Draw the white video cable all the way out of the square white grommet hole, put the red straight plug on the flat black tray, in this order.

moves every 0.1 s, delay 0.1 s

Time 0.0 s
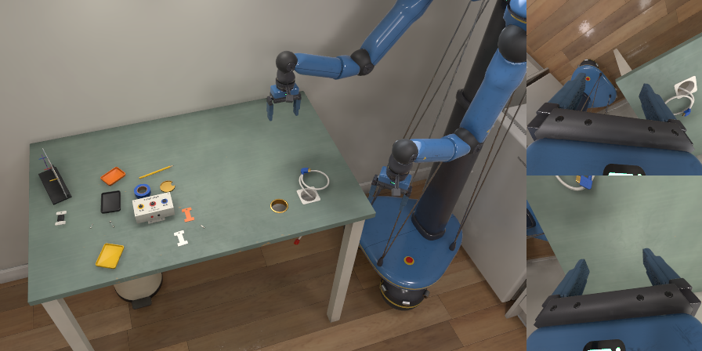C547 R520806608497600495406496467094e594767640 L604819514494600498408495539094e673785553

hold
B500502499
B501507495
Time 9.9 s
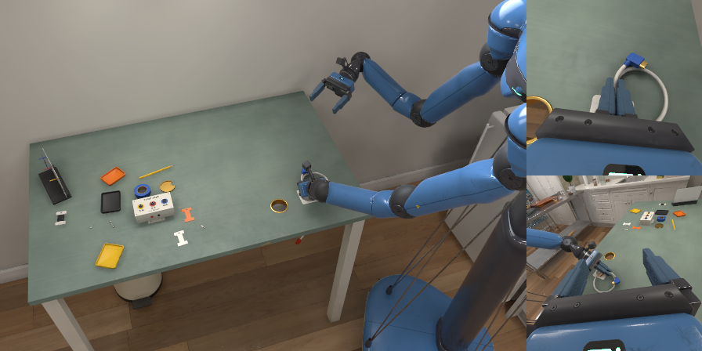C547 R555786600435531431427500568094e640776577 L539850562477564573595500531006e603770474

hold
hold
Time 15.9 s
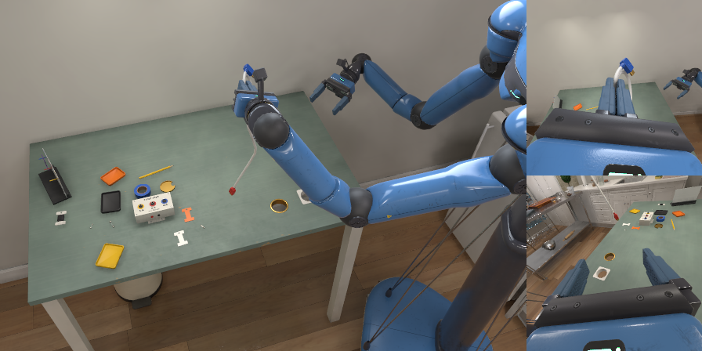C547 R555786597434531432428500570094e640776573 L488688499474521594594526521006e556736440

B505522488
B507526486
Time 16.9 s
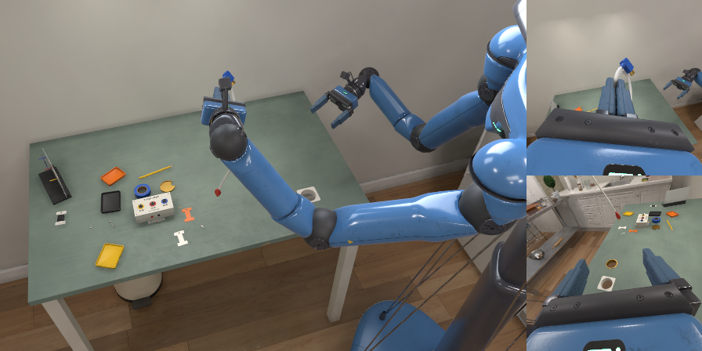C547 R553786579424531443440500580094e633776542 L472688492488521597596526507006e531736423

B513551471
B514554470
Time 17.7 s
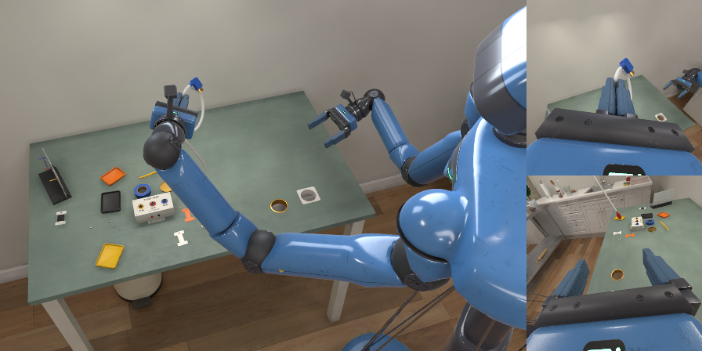C547 R545786556414531459457500590094e617776504 L449688487507521598596526487006e493736407

B517566463
B518568462
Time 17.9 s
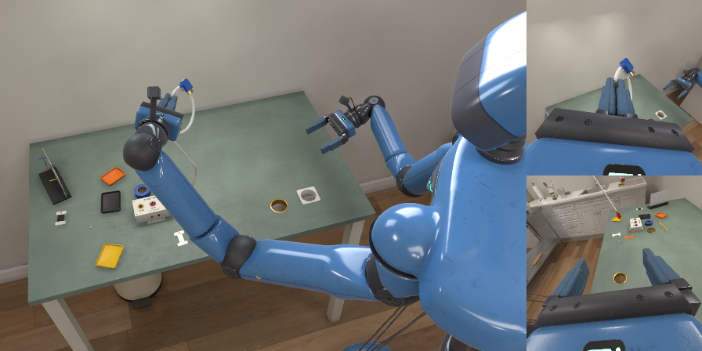C547 R542786550412531464462500592094e611776493 L442688486513521597595526482006e482736404

B519568462
B519569462
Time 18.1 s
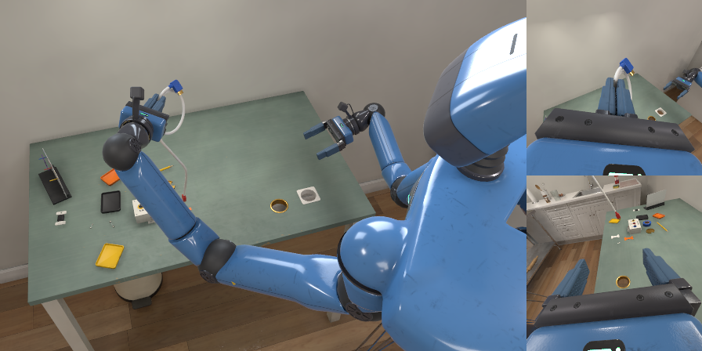C547 R539786543410531469467500595094e604776483 L435688485519521596594526476006e470736402

B519570461
B519571460
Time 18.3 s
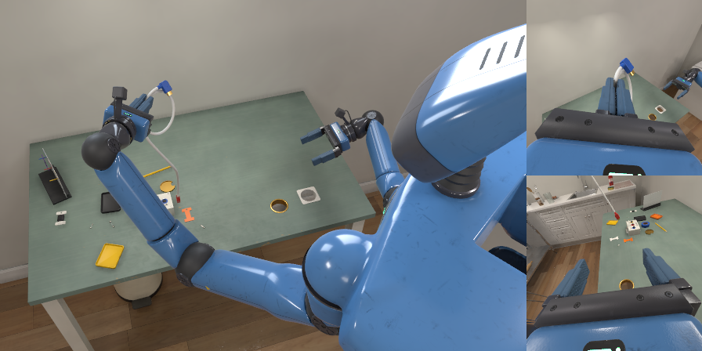C547 R535786537408531475473500596094e596776473 L428688486524521595592526471006e458736400

B519572460
B519572460
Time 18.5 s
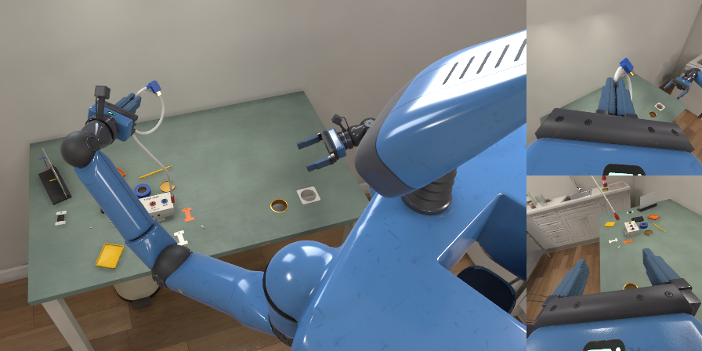C547 R530786529407531482481500598094e588776463 L419688487532521592589526463006e445736399

B519572460
B519572460
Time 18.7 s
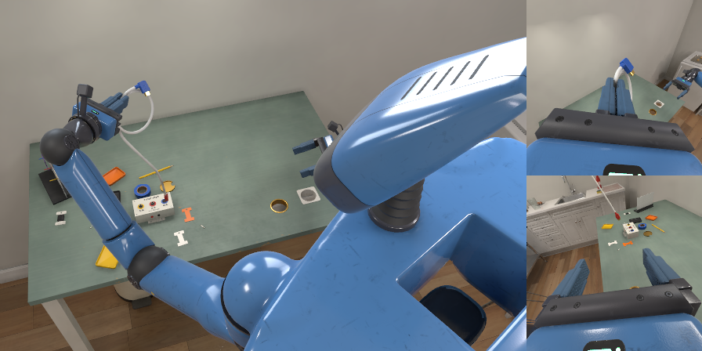C547 R526786525406531486486500599094e579776453 L413688487536521591588526459006e432736399

B519572460
B519570461
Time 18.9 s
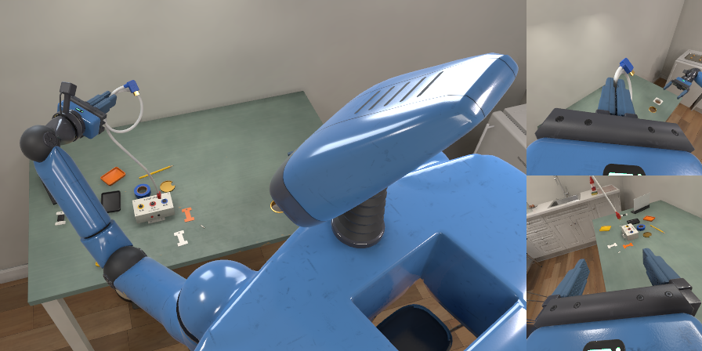C547 R520786518405531494493500600094e569776445 L404688489543521588584526453006e419736399

B519570461
B519570461
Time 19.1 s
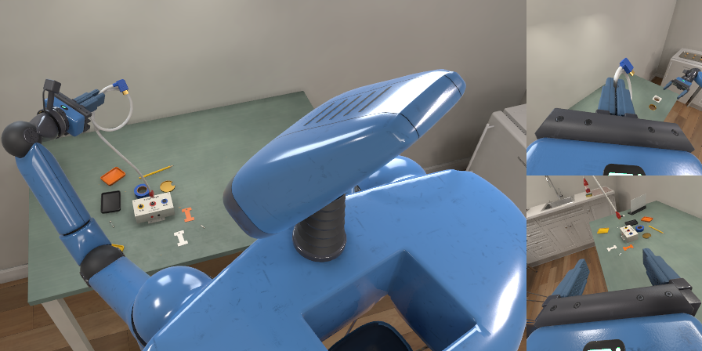C547 R516786514405531498498500600094e559776437 L399688491547521586582526449006e407736400

B518570461
B518569462
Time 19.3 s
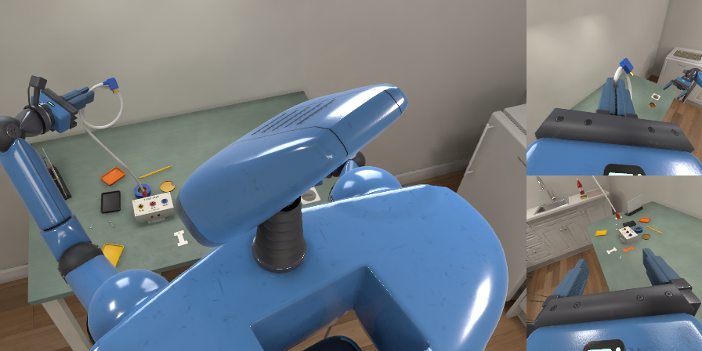C547 R510786509405531504504500600094e549776429 L393688493552521583579526444006e394736402

B517567463
B517565464
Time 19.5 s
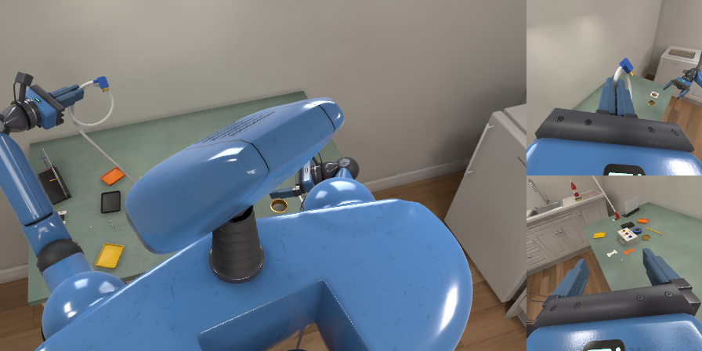C547 R503786503406531511511500599094e539776423 L384688496558521579574526438006e383736405

B517564464
B517563465
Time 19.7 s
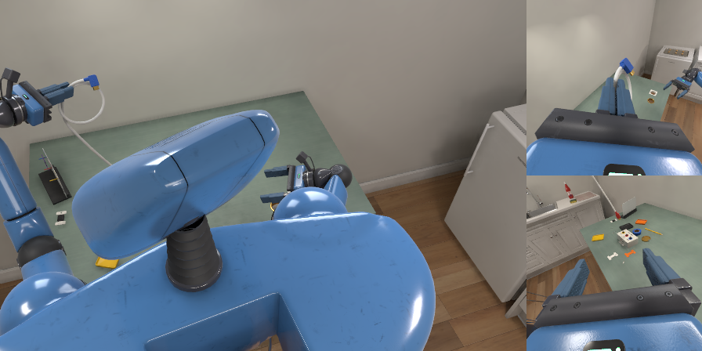C547 R499786501406531515515500599094e528776417 L380688498561521576572526435006e372736408

B516561466
B515559467
